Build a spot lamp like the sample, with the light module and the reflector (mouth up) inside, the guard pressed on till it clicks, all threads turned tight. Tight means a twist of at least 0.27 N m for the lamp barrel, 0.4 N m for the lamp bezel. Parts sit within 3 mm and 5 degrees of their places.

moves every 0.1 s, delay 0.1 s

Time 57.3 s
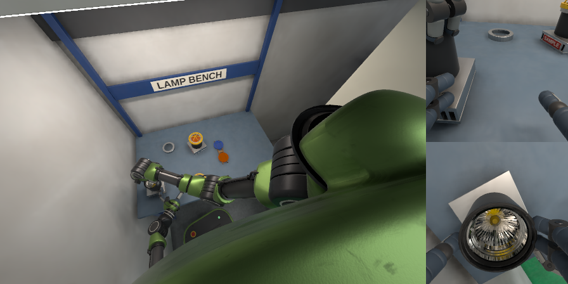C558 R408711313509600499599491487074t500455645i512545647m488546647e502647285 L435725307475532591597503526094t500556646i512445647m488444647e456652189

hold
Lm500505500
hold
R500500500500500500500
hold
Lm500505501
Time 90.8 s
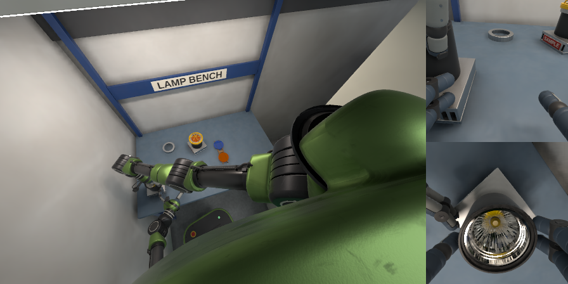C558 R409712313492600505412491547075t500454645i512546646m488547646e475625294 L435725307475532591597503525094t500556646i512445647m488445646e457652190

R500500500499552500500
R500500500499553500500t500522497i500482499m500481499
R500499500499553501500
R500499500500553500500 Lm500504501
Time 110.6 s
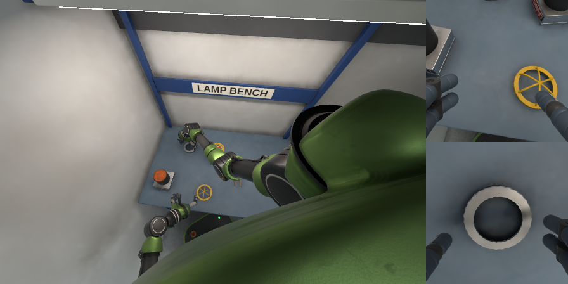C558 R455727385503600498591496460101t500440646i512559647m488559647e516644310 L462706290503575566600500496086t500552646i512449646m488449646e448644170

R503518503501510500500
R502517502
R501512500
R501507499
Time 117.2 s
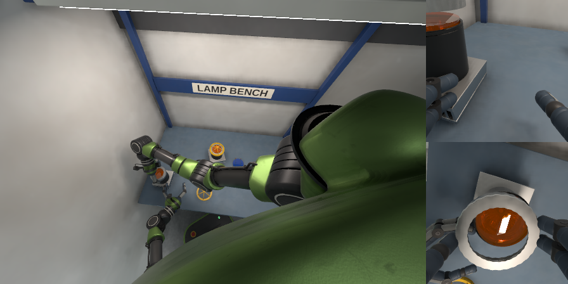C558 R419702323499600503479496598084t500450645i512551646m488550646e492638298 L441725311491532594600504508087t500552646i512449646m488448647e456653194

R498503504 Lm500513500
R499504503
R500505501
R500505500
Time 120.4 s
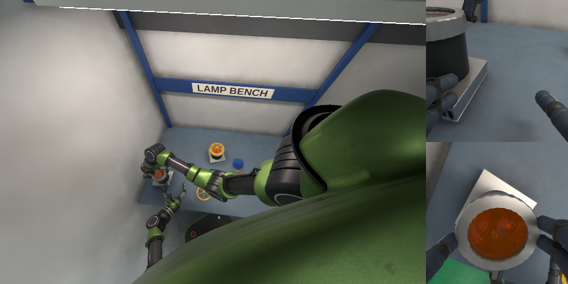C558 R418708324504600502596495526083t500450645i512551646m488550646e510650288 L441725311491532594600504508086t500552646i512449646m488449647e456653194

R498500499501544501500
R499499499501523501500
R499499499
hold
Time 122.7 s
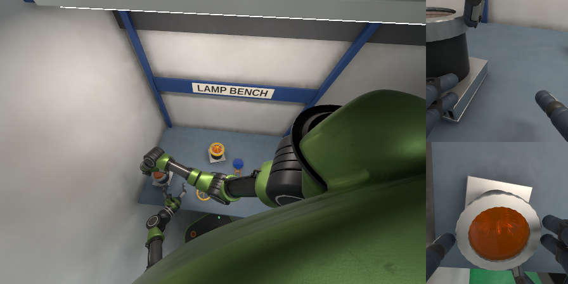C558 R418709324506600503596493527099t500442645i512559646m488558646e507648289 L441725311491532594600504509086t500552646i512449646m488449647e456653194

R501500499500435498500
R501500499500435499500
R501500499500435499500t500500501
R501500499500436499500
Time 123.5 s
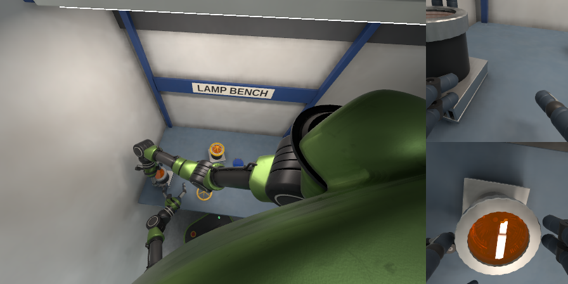C558 R418709324498600509474491596099t500441646i512558646m488558646e490637298 L441725311490532594600504509086t500552646i512449646m488449647e456653194

R501499499499478499500 Lm500516499
hold
hold
hold
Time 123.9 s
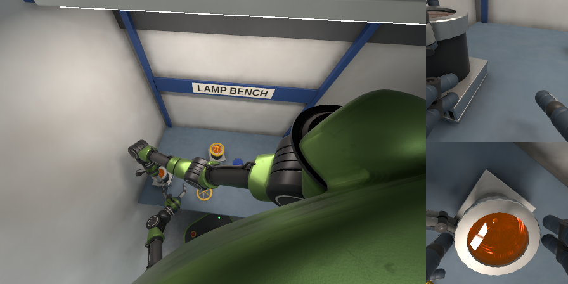C558 R418709324496600507448492585099t500441646i512558646m488558646e487634298 L441725311491532594600504509086t500552646i512449646m488449647e456653194

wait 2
R502499500t500504500i500493501m500494501
R502499501
Rm500494500
Rt500504500i500495500m500496500
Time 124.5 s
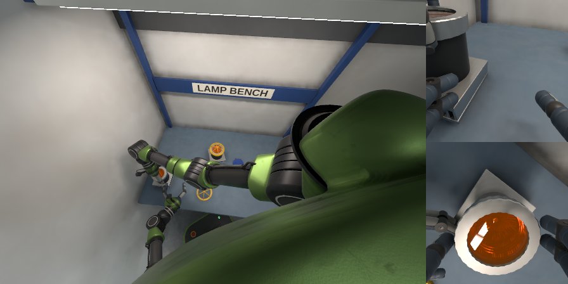C558 R418709324496600507448492585091t500445646i512553647m488553647e487634298 L441725311491532594600504509086t500552646i512449646m488449647e456653194

Rt500504500i500496500m500496500
R502499500500505501500t500504500i500501500m500501500
R501500499500523501500t500504500i500497500m500496500
R501500499500543501500t500513500i500490500m500489500
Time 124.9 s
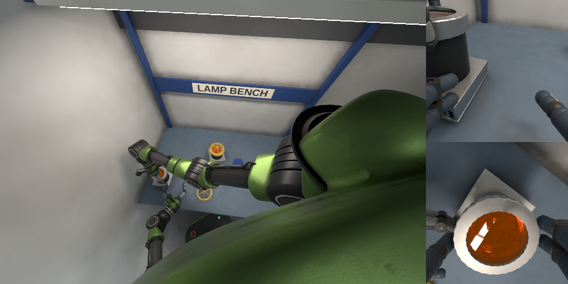C558 R418709324496600507455492589088t500447646i512551647m488552647e489635298 L441725311491532594600504509086t500552646i512449646m488449647e456653194

R500500500500558500500t500521499i500482499m500481499
R500499500500563500500t500523499i500481500m500481500
R500499500500565501500t500525498i500480499m500479499
R500499500500565501500i500480499 Lm500516499
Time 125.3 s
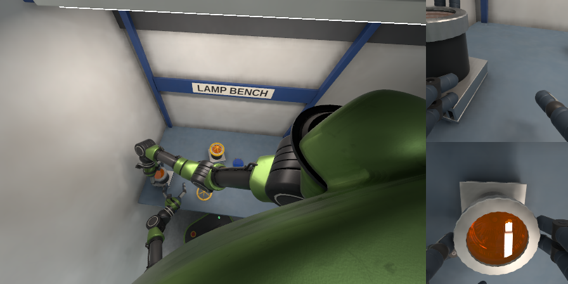C558 R418709324503600508524491597084t500448645i512550647m488550647e496641296 L441725311491532594600504509086t500552646i512449646m488449647e456653194

R500499500500565501500
R500499500500565501500
R500499500500565501500
R500499500500565501500
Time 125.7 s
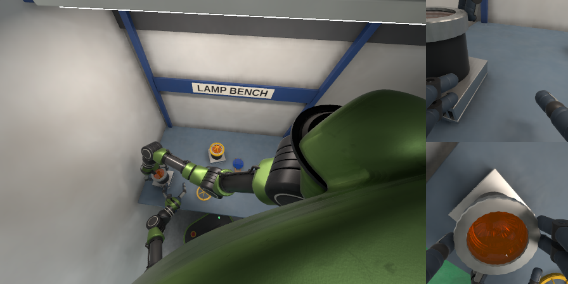C558 R418709325508600504585491551084t500449645i512550647m488550647e505647291 L441725311491532594600504509086t500552646i512449646m488449646e456653194

R500499500500565501500
R499499500500561502500
R499499500500543502500
Lm500516500
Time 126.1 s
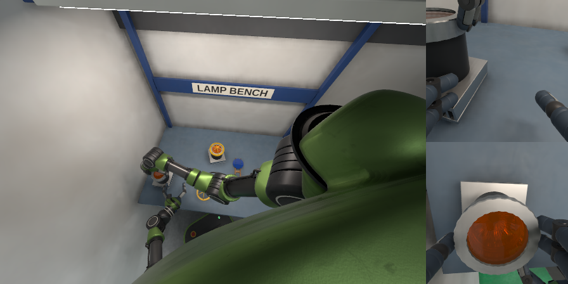C558 R418709325508600498598492483084t500449645i512550647m488551646e509650287 L441725311491532594600504509086t500552646i512449646m488449646e456653194

R499499499501507501500
hold
hold
hold
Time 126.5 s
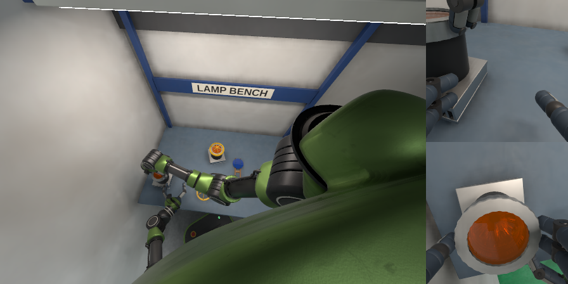C558 R418709325507600498597492477084t500449645i512550647m488551646e509650286 L441725311491532594600504509086t500552646i512449646m488448646e456653194

R501499499500500500500
Lm500517500
hold
hold
R501499499500500500500
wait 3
Rt500522499
R500499499500499501500t500511500i500490500m500490500
R499499499t500499500i500501500m500501500
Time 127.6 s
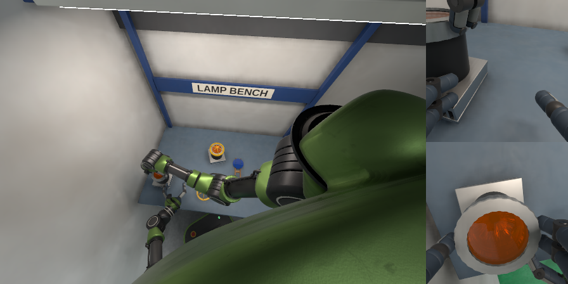C558 R418709325508600498597492476084t500449645i512550647m488551646e509650286 L441725311490532594600504509086t500552646i512449646m488449647e456653194

R499499499500498501500t500498500i500502500m500502500
R499499499500494500500t500497500i500502500m500502500
R500499499500476500500t500496500i500502500m500502500
R501500499500456499500t500494500i500504500m500504500
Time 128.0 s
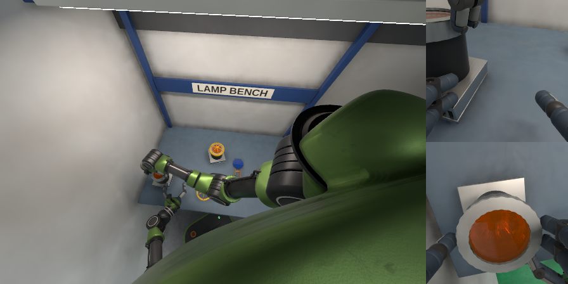C558 R417709325507600498599493485091t500446645i512555646m488555646e509650287 L441725311491532594600504509086t500552646i512449646m488449647e456653194

R501499500501442499500i500504500m500504500
R501499499500436500500i500502500m500502500
R502499499500435500500t500499500
R501499498500435500500i500499500
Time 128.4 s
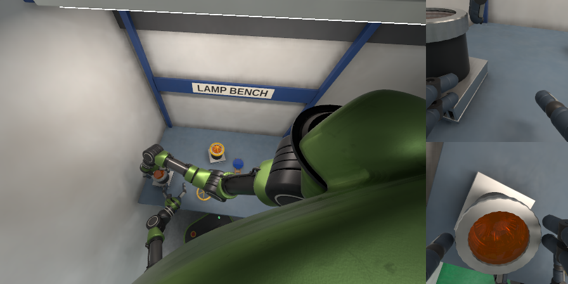C558 R418709325507600505584491554099t500442645i512558646m488558646e505647291 L441725311490532594600504509086t500552646i512449646m488449647e456653194

R501499498500435500500m500499500
R501499498500435500500
R501499499500435500500
R501499499500436500500
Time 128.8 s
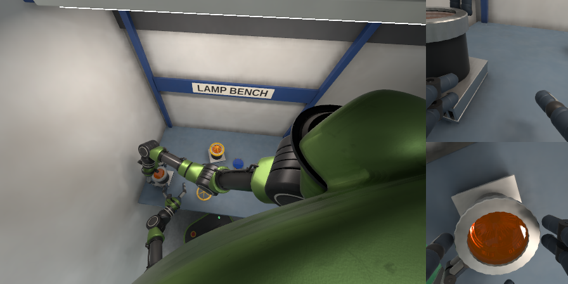C558 R418709324501600509521491597098t500442645i512557646m488557646e496641296 L441725311490532594600504509086t500552646i512449646m488449647e456653194

R501499499500436499500
R502499499500439499500
R502499498499457499500
R501499498499478500500
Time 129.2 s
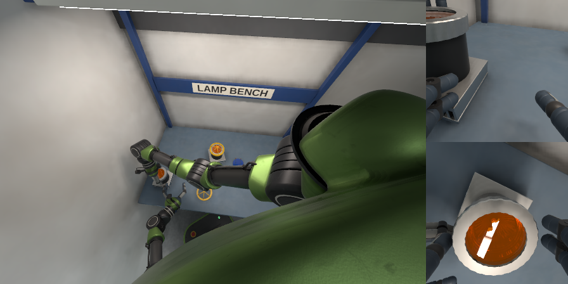C558 R418709324496600508453491588098t500442645i512557646m488557646e488635298 L441725311490532594600504509086t500552646i512449646m488449647e456653194

hold
R501499500500499500500
hold
R502499500t500504500i500495500m500495500
R503500500t500505500i500494500m500494500 Lm500515499
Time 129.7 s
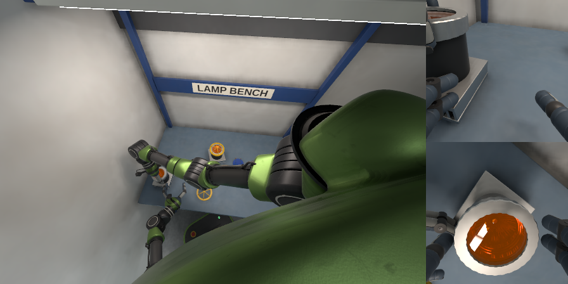C558 R418709324495600507448492585098t500442645i512557646m488557646e487635298 L441725311490532594600504509086t500552646i512449646m488449647e456653194

R504500501t500505500m500494500
Rt500505500i500494500m500494500
R502499501500501500500t500501500i500494500m500494500 Lm500515500
Ri500499500m500499500
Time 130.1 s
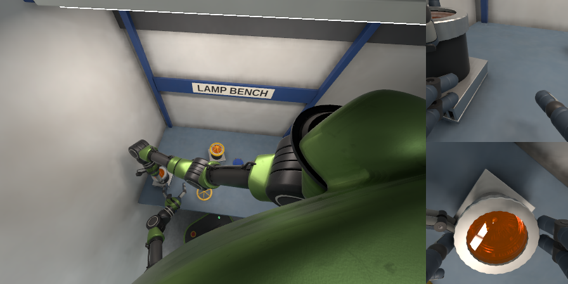C558 R418709324495600507448492585088t500446645i512551646m488551646e488635298 L441725311491532594600504509086t500552646i512449646m488449647e456653194

R501499500500505500500t500510501i500494501m500493501
R501500499500522500500t500520499i500487500m500487500
R501500499501543501500t500526498i500482500m500481500
R500500500501558501500i500482499
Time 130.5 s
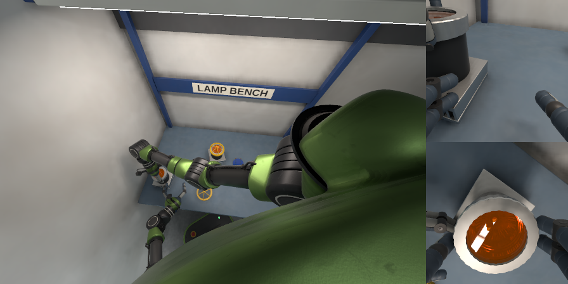C558 R418709324497600508460492591085t500448645i512550647m488550646e490637298 L441725311491532594600504509086t500552646i512449646m488449647e456653194

R500500500500564501500t500525498i500480499m500480499
R499500500500565501500
R499499501500565501500
R499499501500565501500
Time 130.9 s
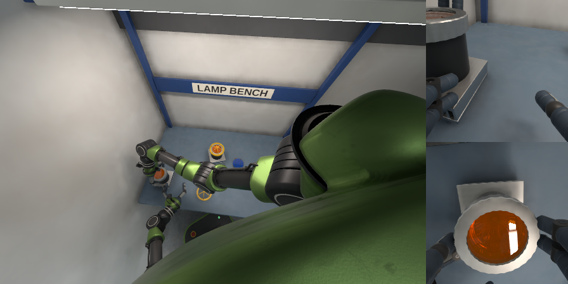C558 R418709324503600509534491594084t500449645i512550647m488550646e499643295 L441725311491532594600504509086t500552646i512449646m488449647e456653194

R500499501500565501500
R500499501501565501500
R500500501501565500500
R500499501501565501500
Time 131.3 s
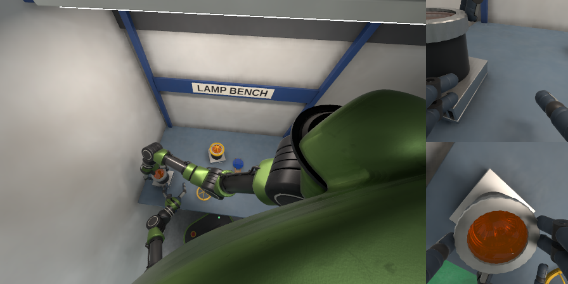C558 R418709325508600504590491543084t500449645i512550647m488550646e506648290 L441725311491532594600504509086t500552646i512449646m488449647e456653194

R500499501501561501500
R499499500501543501500
R499499500
R499499500500507500500
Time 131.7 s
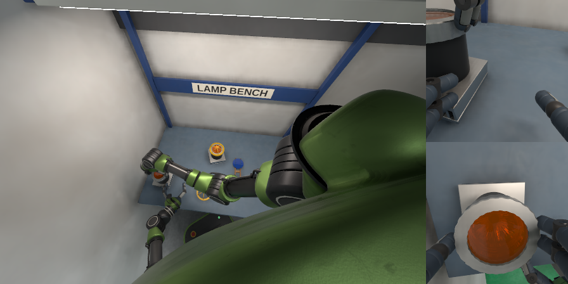C558 R418709325509600499598491480084t500449645i512550647m488551646e509650287 L441725311491532594600504509086t500552646i512449646m488449647e456653195

hold
hold
R501500500
Lm500515499
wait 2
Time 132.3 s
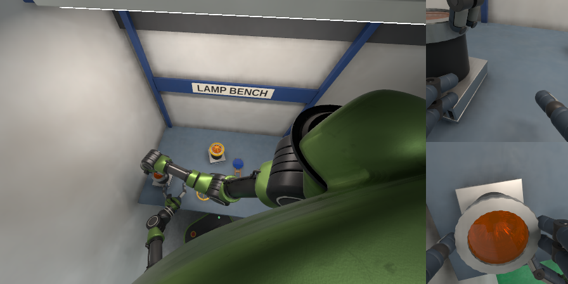C558 R418709325509600499597491477084t500450645i512551646m488551646e509650287 L441725311491532594600504509086t500552646i512449646m488449646e456653194

R500499500t500520499i500482499m500481499
R499499500500499500500t500508500i500492500m500492500
Rt500499500i500501500m500501500
R500499499500494500500t500498500i500502500m500502500
R500499499500476500500t500496500i500502500m500502500
R501499499499456500500t500496500i500502500m500503500 Lm500515500
R501500499499442500500t500494500i500505500m500505500
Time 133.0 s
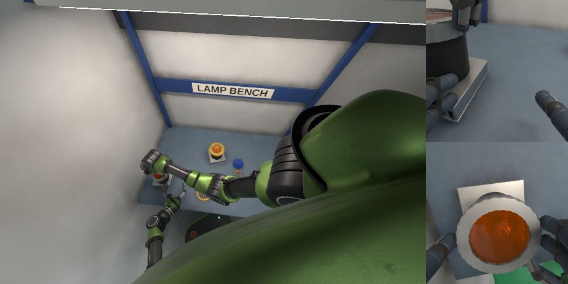C558 R418709325509600500599491491091t500447645i512554646m488555646e508649288 L441725311491532594600504509086t500552646i512449646m488449646e456653194

R501500498499436500500i500503500
R502500498499435500500m500501500
R501499498499435500500
R501499498499435500500
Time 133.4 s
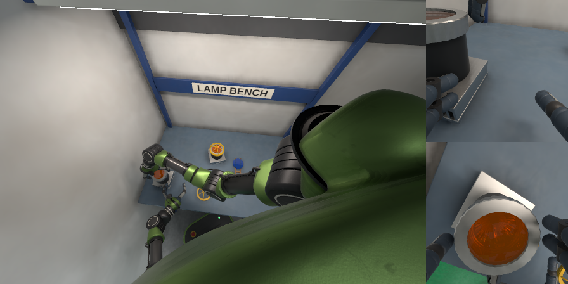C558 R418709325507600506578491562099t500442645i512557646m488558646e503646292 L441725311490532594600504509086t500552646i512449646m488449646e456653194

R501499498499435500500
R501499499500435500500
R501499499500435500500
R501499499500435499500
